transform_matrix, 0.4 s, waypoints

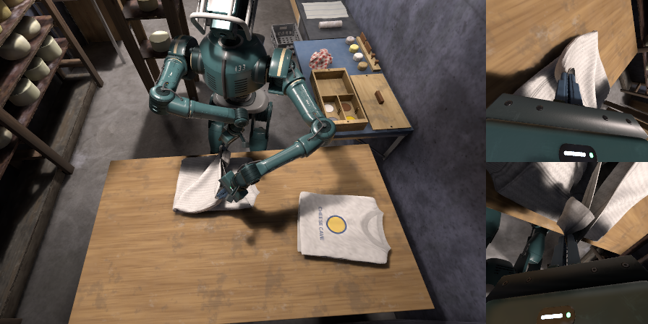R 302 27 129, 12 -36 -92, 88 -39 26, 4. L 537 79 125, 18 -57 -80, -48 -76 43, 2. Base. Camera 907 297 1060, -50 -16 -85, -26 97 -3
right matrix: 0.455 0.883 0.117 0.302 0.847 -0.389 -0.362 0.027 -0.274 0.264 -0.925 0.129; gripper: 0.004
left matrix: 0.857 -0.485 0.177 0.537 -0.312 -0.759 -0.571 0.079 0.411 0.434 -0.801 0.125; gripper: 0.002
base: 0.000 0.000 0.000

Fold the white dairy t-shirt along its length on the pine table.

right matrix: 0.453 0.882 0.127 0.293 0.842 -0.377 -0.386 0.054 -0.292 0.282 -0.914 0.102; gripper: 0.006
left matrix: 0.850 -0.492 0.190 0.528 -0.291 -0.738 -0.609 0.106 0.440 0.462 -0.770 0.100; gripper: 0.000
